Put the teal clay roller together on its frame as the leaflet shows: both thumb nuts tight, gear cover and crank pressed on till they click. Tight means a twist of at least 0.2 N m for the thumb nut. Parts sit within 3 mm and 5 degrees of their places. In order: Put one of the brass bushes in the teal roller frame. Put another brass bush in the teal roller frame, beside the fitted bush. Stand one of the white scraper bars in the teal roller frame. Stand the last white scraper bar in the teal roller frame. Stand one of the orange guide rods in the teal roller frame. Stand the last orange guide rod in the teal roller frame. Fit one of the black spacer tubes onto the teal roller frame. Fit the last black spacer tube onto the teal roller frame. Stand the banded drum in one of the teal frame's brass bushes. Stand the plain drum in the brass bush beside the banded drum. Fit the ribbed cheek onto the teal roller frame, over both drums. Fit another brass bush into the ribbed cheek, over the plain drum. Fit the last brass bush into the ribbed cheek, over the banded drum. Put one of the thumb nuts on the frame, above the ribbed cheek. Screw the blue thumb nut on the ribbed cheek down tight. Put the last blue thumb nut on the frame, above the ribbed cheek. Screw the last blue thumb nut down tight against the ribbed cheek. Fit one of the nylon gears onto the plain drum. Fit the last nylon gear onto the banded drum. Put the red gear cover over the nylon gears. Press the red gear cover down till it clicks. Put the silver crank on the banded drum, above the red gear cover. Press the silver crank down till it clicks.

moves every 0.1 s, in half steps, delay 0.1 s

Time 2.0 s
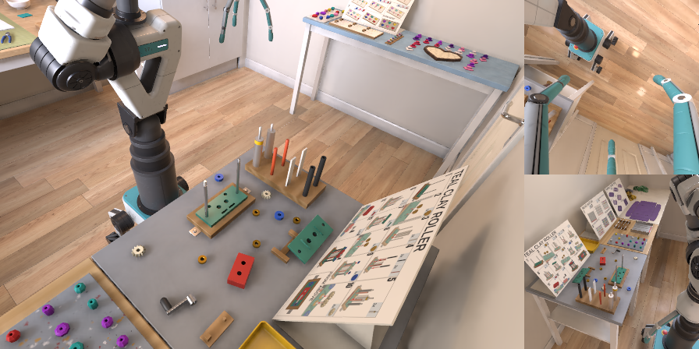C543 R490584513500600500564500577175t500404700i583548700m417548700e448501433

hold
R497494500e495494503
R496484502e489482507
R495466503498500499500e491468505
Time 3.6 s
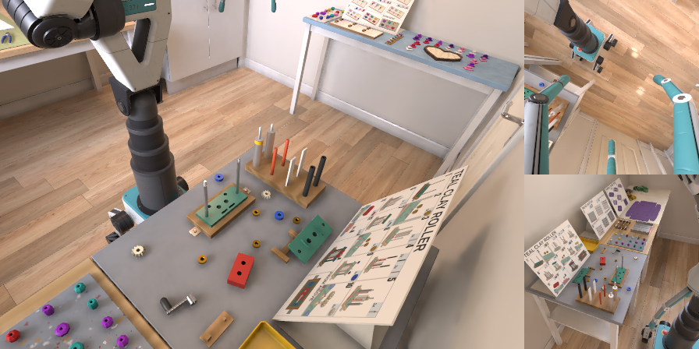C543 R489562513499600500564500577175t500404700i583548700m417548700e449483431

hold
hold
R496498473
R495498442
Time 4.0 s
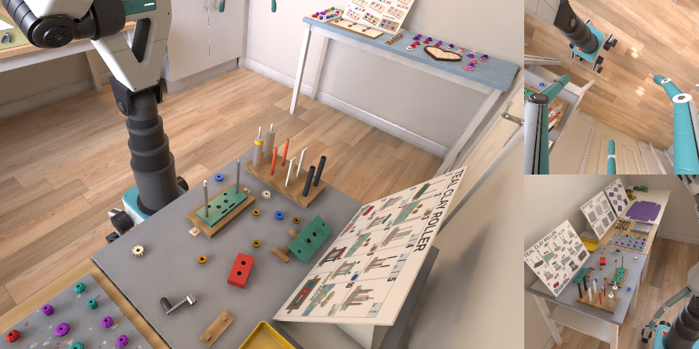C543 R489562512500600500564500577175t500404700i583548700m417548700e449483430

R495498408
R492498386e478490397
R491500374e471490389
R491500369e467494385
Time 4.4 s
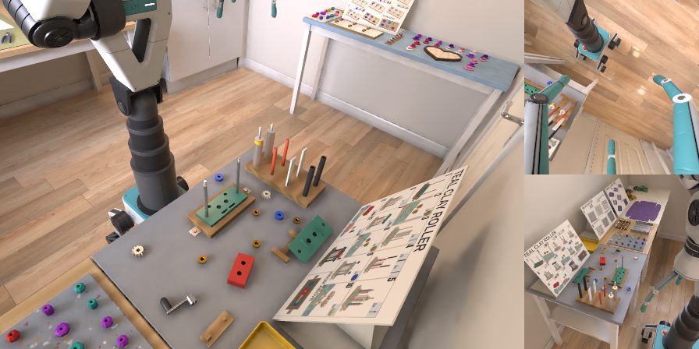C543 R489562494500600501564500577175t500404700i583548700m417548700e445481414

R491500369e466502387
R492500370e463508390
R492500370e459512392
R492500370e456516395
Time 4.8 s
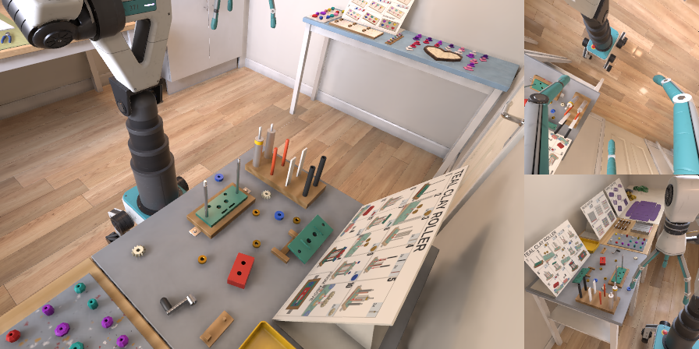C543 R487562468500600501564499577175t500404700i583548700m417548700e439482394

R494500371e454520398
R494502371e451524401
R494500371
R494500371497500500500
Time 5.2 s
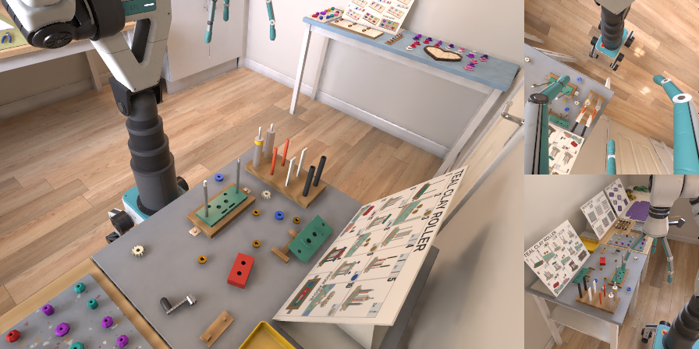C543 R487563448500600501564499577175t500404700i583548700m417548700e430486376

R494500374
R494500374e439534422
R494500374e437534428
R494500374e437538431
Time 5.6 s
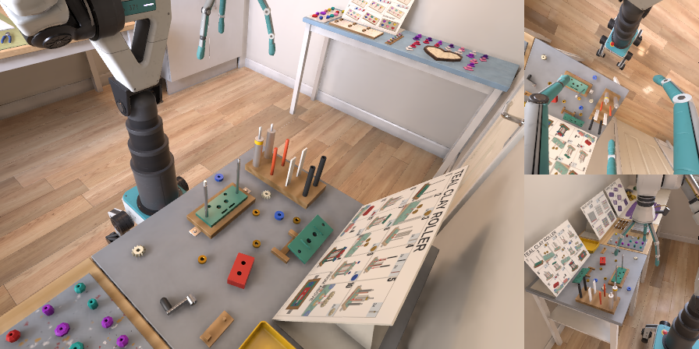C543 R486563426500600501564499577175t500404700i583548700m417548700e420492362

R495500373e439540435
R495500373
R494500371
R493500373
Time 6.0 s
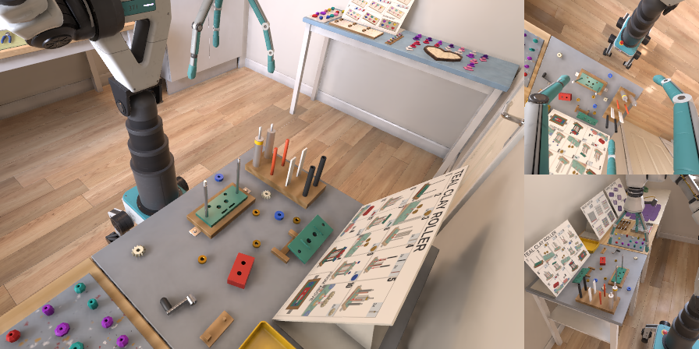C543 R485563403500600501564500577175t500404700i583548700m417548700e410499351

R495500373e444542455
R494502377e448538463
R496500394
R496500419
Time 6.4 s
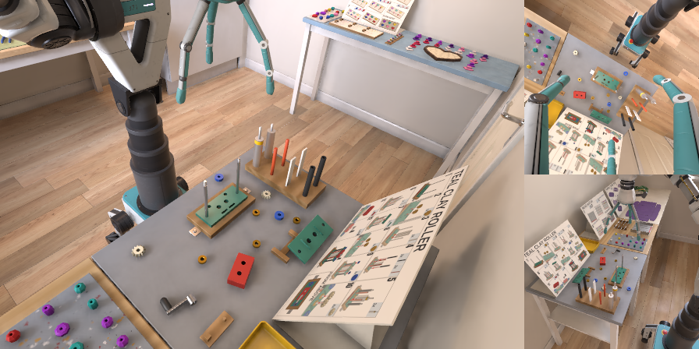C543 R484564381500600501564499577175t500404700i583548700m417548700e401506344

R498498452
hold
hold
R500496503498500499500
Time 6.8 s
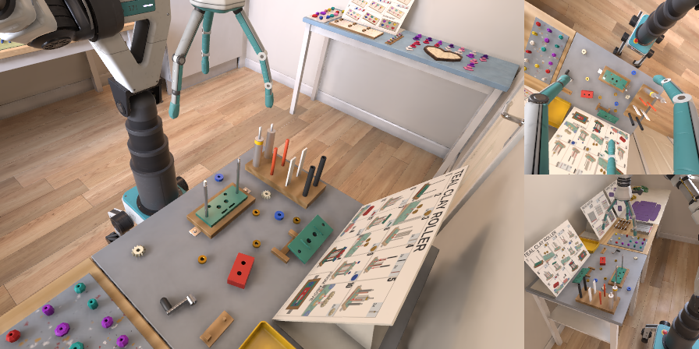C543 R483564374500600500564500577175t500404700i583548700m417548700e399508343

hold
hold
R505504504498504499500t500505500i495497500m505497500
R509512505498508499500t500511500i491495500m509495500
R513518506500512500500t500512500i490494500m510494500
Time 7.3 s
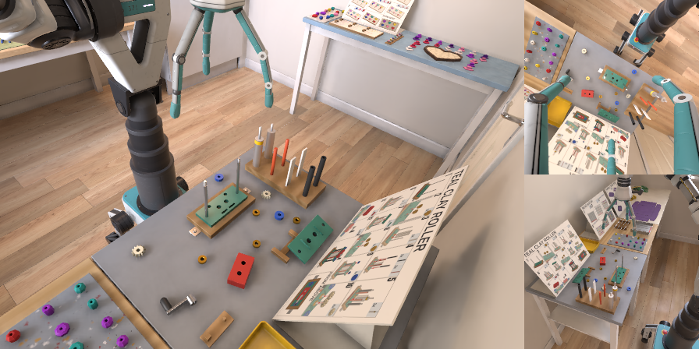C543 R484565374501600500566500575166t500410700i577545700m423545700e400508343

R513518506500512500500t500511500i491495500m509495500
R513518506500514500500t500511500i490495500m510495500
R513518506500512500500t500511500i491495500m509495500
R515520504500512500500t500511500i491494500m509494500
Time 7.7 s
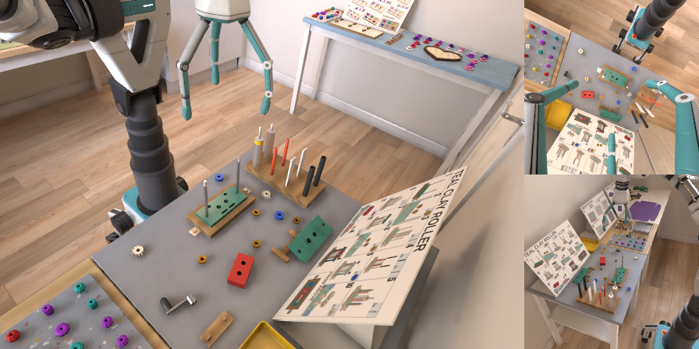C543 R486568375500600500571500570136t500426700i565538700m435538700e402509343

R515520504500512500500t500511500i491494500m509494500
R515518504500514500500t500511500i490494500m510494500
R513518506500514500500t500511500i490495500m510495500
R513518506498514499500t500511500i490495500m510495500e507500501
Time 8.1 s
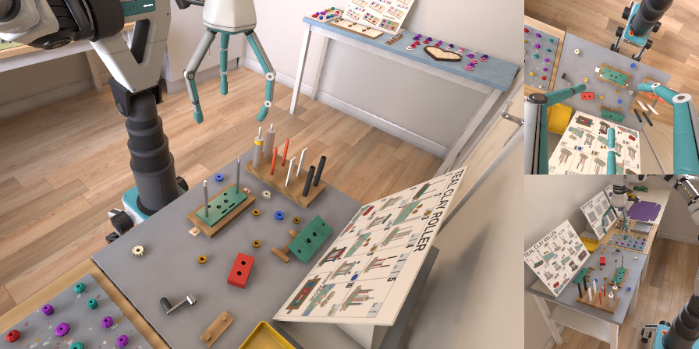C543 R489572375500600500576500564107t500441700i552530700m448530700e404510343

R515518504498512499500t500511500i490494500m510494500
R515518504498512499500t500512500i490494500m510494500
R513518506500512500500t500512500i490494500m510494500
R515518504500512500500t500512500i490494500m510494500
